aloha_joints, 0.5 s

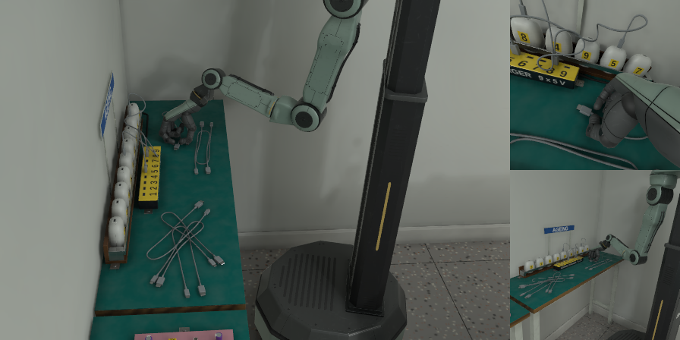R joints 13 6 99 23 -75 -8, 595 -6 -1, -6 30 -95, 100 2 -5, 3, tips 22 40 129, 24 73 131, 8 53 89, -13 48 80. Torso joints 655. Base. Camera 91 1732 1114, 11 -82 -56, -99 -16 4
[0.234, 0.098, 1.729, 0.402, -1.303, -0.147, 0.03, 0.022, 0.040, 0.129, 0.024, 0.073, 0.131, 0.008, 0.053, 0.089, -0.013, 0.048, 0.080, 0.655, 0.000, 0.000, 0.000]

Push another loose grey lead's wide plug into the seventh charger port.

[0.235, 0.097, 1.728, 0.403, -1.301, -0.149, 0.00, 0.023, 0.047, 0.129, 0.025, 0.062, 0.130, 0.008, 0.053, 0.089, -0.013, 0.049, 0.079, 0.655, 0.000, 0.000, 0.000]
